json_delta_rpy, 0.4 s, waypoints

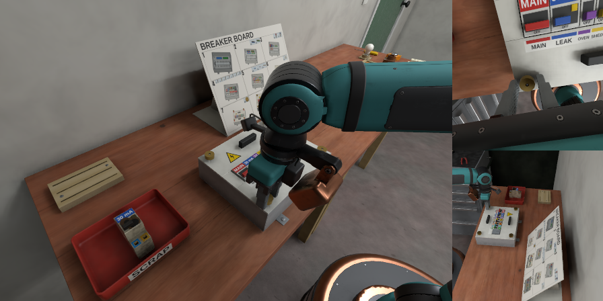R 525 70 85, 0 0 -100, -29 -96 0, 32. Base. Camera 488 373 460, 31 -69 -66, -90 -43 3

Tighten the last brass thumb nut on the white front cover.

{"arm": {"position": {"x": 0.8, "y": 0.4, "z": 0.1}, "rotation": {"roll": 0.0, "pitch": 0.1, "yaw": 3.8}, "grip": 0.00}, "base": {"forward": -0.2, "left": -0.1, "turn_left": 0.0}}
